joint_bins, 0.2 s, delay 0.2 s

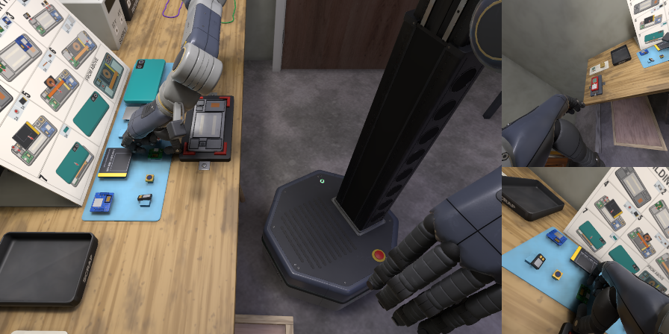R joints 28 57 -90 93 20 -92 90, 519 -106 858, 0 -1 -100, 89 -45 0, 23, tips 16 20 106, 17 73 107, 6 43 74, -10 40 66, -21 39 60. L joints -95 -66 145 125 79 -114 19, 334 359 1116, 0 0 -100, -100 0 0, 96, tips 15 12 123, 21 -106 124, 4 -106 125, -13 -107 122, -28 -104 102. Torso joints 589. Base. Camera 536 389 1420, -26 -53 -81, -89 45 -1

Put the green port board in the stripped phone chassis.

128 128 128 128 128 128 128 0 128 125 128 128 131 128 128 128 128 128 128 128 128 128 128 128 128 128 128 128 128 128 255 128 128 128 128 128 128 128 128 128 128 128 128 128 128 128 128 128 128 128
